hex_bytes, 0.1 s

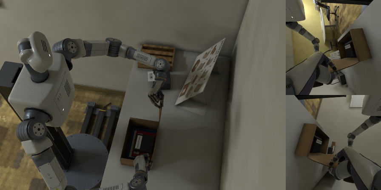R -7 1573 583, 63 60 49, -61 -1 79, 0, tips 16 37 123, 21 52 125, 6 44 70, -10 40 62, -21 39 55. L 54 1573 899, 41 60 -69, 86 0 51, 0, tips 16 -38 122, 18 -54 124, 6 -44 65, -9 -41 58, -21 -41 52. Camera 1793, -2 85 52, 100 3 0

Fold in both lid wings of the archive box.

80A80D7F7829802818FFF8008008008008008008008017E780080080080080080080A7EE7FC7DB7FE7DEFFC8008008008008008008017F27ED7F47F77F7800800800
